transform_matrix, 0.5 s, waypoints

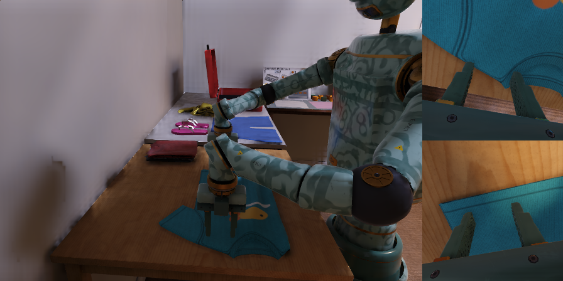R 515 -125 46, 0 0 -100, -100 -1 0, 49. L 509 262 47, -1 0 -100, -100 -1 1, 49. Base. Camera 511 789 485, 5 -93 -35, -100 -6 2
right matrix: 0.011 -1.000 -0.003 0.515 -1.000 -0.011 0.000 -0.125 0.000 0.003 -1.000 0.046; gripper: 0.049
left matrix: 0.005 -1.000 -0.006 0.509 -1.000 -0.005 0.000 0.262 0.000 0.006 -1.000 0.047; gripper: 0.049
base: 0.000 0.000 0.000

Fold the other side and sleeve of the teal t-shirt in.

right matrix: 0.011 -1.000 -0.002 0.515 -1.000 -0.011 0.001 -0.125 -0.001 0.001 -1.000 0.016
left matrix: 0.005 -1.000 -0.005 0.507 -1.000 -0.005 0.000 0.262 0.000 0.005 -1.000 0.017
